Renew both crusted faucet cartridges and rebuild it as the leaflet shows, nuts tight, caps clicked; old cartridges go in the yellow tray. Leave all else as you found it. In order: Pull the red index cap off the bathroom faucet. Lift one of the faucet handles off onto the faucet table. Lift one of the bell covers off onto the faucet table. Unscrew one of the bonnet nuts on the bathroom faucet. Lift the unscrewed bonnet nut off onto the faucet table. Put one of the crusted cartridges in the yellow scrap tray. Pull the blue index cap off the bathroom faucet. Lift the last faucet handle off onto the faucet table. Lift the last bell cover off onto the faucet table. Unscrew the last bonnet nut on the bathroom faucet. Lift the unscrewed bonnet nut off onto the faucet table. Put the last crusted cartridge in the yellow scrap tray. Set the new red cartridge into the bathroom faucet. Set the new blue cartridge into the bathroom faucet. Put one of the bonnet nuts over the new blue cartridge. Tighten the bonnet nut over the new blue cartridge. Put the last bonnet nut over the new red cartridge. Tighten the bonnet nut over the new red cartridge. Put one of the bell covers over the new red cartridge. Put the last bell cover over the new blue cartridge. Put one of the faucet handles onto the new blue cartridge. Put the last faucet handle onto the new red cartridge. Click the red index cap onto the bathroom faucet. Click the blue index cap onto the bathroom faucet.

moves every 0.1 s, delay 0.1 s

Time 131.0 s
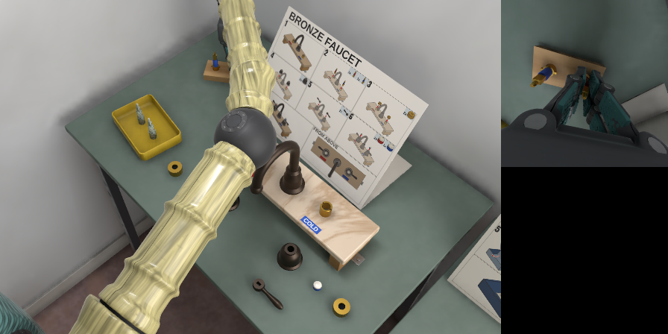C557 R487773519500600500598500482008e494705400

R498479496500501500500
R497476490500502500500
R492480478500505500500e520480481
R487487465500507500500e531481472
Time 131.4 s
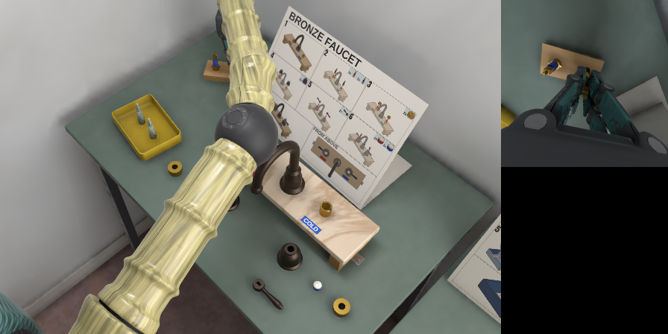C557 R486764516501600500598499480008e499697395

R488490456500509500500e536482466
R492490452499510501500
R500490451499511501500
R508489451499511501500e533486460
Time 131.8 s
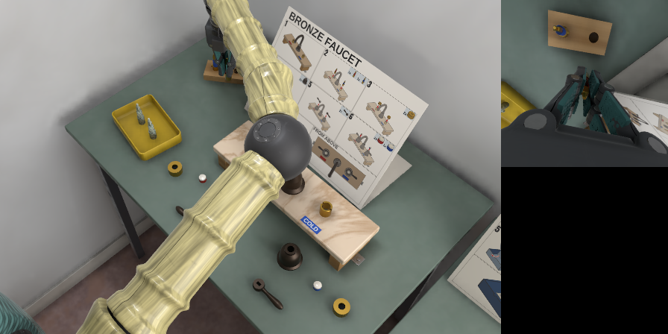C557 R482759497501600501594499466008e514689379

R515489451499510501500
R518490452499510501500
R518491452499510501500e528493458
R517490452499511501500e526495458
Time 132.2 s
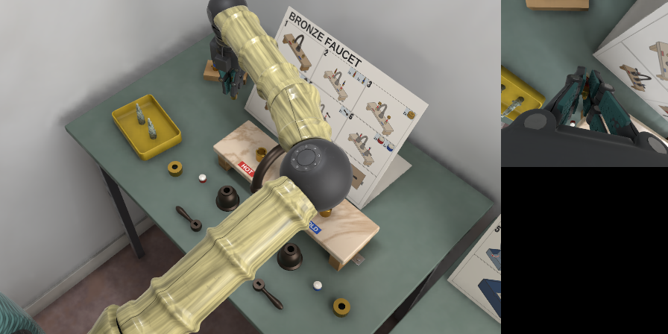C557 R487755479501600501589500454008e524685365

R518490453499511501500e524495457
R518490453499510500500e522496456
R517490452499510500500e520498456
R517490453499511500500e519500455
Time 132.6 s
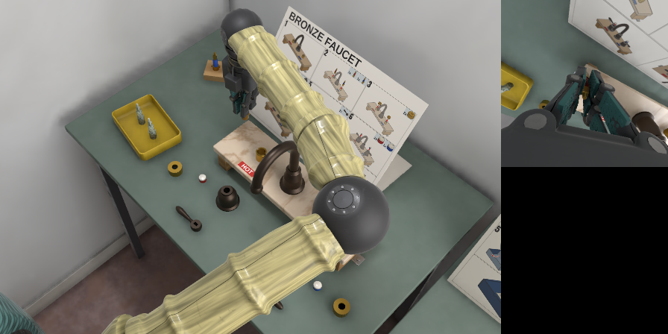C557 R495750456500600501579500439008e538684340

R517491455499510500500e517502457
R515494460498509501500e514504462
R511500471498507501500e510505472
R507506483499504500500e506505484
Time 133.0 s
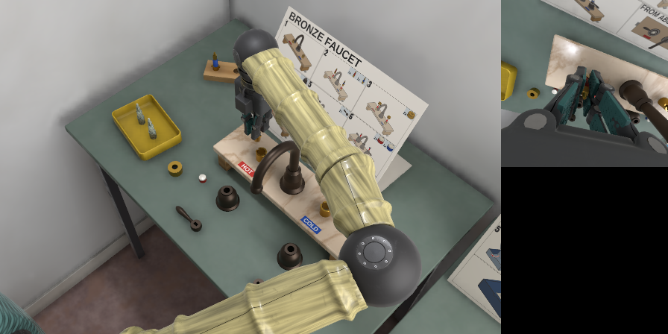C557 R502746437500600500570501428008e544686323

R503506493
hold
hold
hold
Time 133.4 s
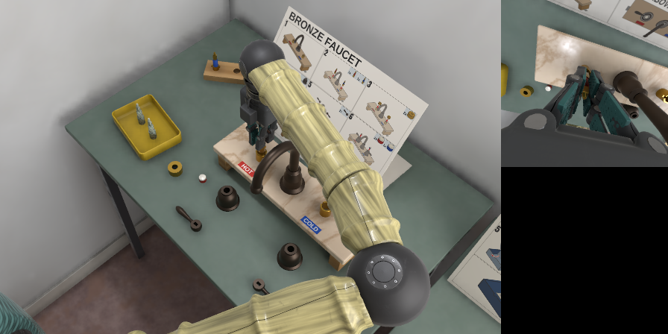C557 R503748434500600500568500427008e545687322

R499501500
R499502500
R499503500501500499500
R499504500
R499505500
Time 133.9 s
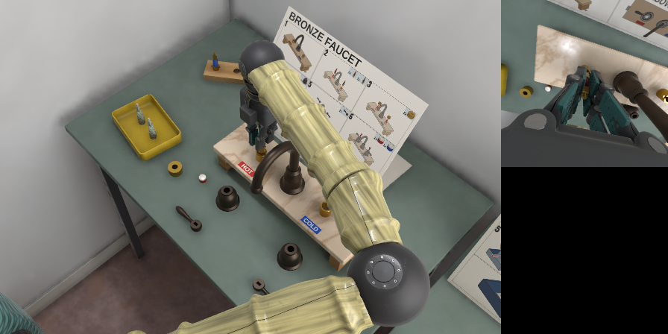C557 R503749434501600500568500427008e545687321

R499506500
R499506500
R499505499
R499505499
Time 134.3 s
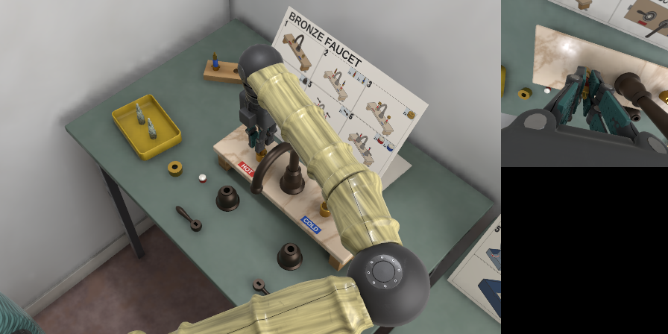C557 R503751434501600500568500427008e545687322

R500505500
R500505500
R499505500
R499505500
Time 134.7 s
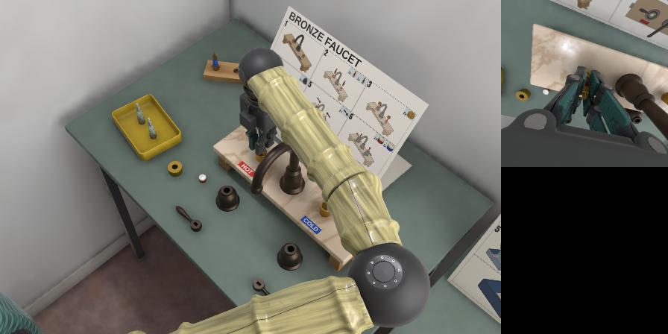C557 R503753434501600500568500427008e545688322

R499505501
R499506500
R499506500
R499505500
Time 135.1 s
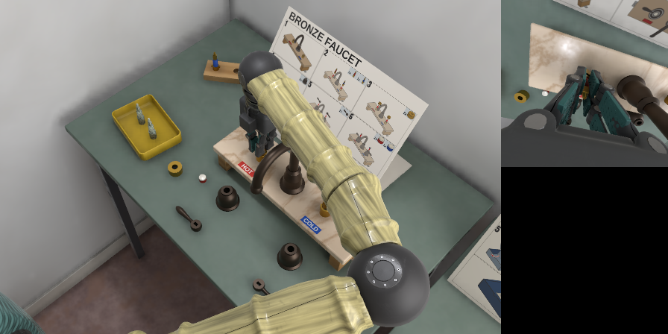C557 R503755434501600500568500427008e545688322

hold
hold
R500501500500500500522
hold
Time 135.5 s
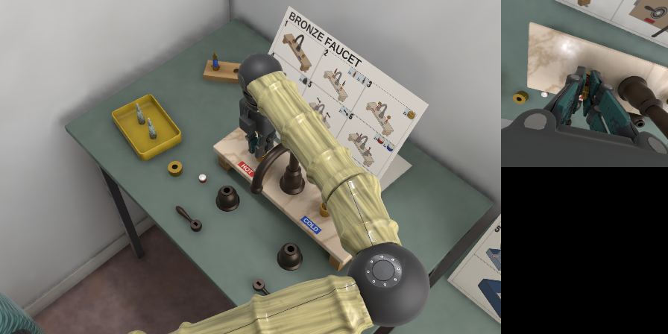C557 R503756434501600501568500427008e545688322

hold
hold
R499500499
R499492499
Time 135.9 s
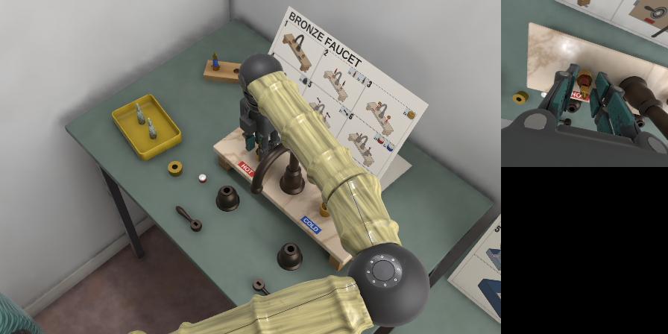C557 R503756434501600501568500427030e545689322

R499482500e499496499
R499469501e497492500
R499462502e496487499
R496466506499498500500e493484506
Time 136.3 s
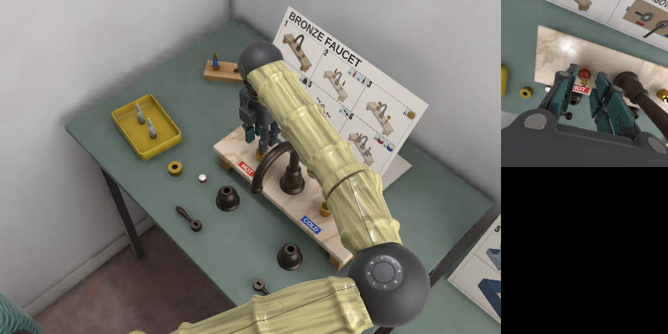C557 R503746434501600501568500427030e545687321

R494477514499497500500e492487514
R489493527500495500500e489491526
R486506537500493500500e486493536
R484511543500491500500e482494543
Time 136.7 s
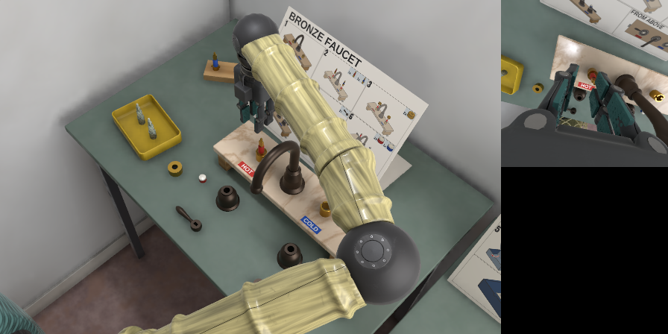C557 R499739445500600500574500432030e540681332

R482512546500490500500e480496545
R481512547500490500500e479499545
R481512548501491500500e477501545
R482513548501491499500e475503545
